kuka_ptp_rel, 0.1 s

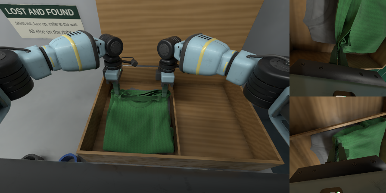R joints 101 10 -96 59 98 -89 -42, 539 -66 117, -22 0 -97, -97 -1 22, 7. L joints 101 22 -96 67 97 -89 135, 542 151 119, -22 0 -98, -98 -1 22, 5. Torso joints 474. Base. Head 3 52. Camera 142 4 588, 62 3 -78, 5 -100 0

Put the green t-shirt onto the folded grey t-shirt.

R: PTP_REL {A1 -0.70, A2 -1.66, A3 0.01, A4 -4.02, A5 -0.10, A6 -0.15, A7 -2.33}
R: GRIP(4.6)
L: PTP_REL {A1 -0.66, A2 -1.45, A3 0.01, A4 -3.39, A5 -0.11, A6 0.00, A7 -1.94}
L: GRIP(2.5)
